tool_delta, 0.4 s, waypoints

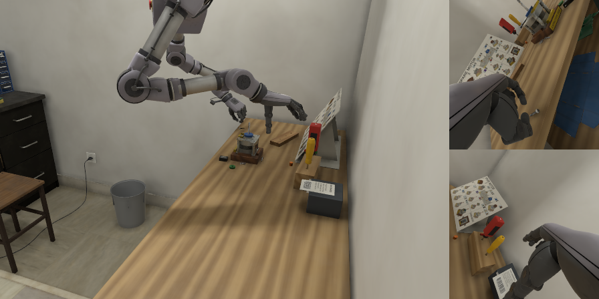R 210 371 1049, 36 93 0, 89 -34 32, 96, tips 15 -12 123, 26 105 124, 5 106 125, -16 106 122, -40 102 103. L 103 618 1750, 33 94 11, -65 14 75, 6, tips 16 -31 108, 22 -62 110, 5 -44 74, -11 -40 66, -27 -38 59. Base. Camera 658, 1 41 91, 100 -3 0

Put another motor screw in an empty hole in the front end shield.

L506494538500501501501t500501500i500500500m500500500r500500500l500500500
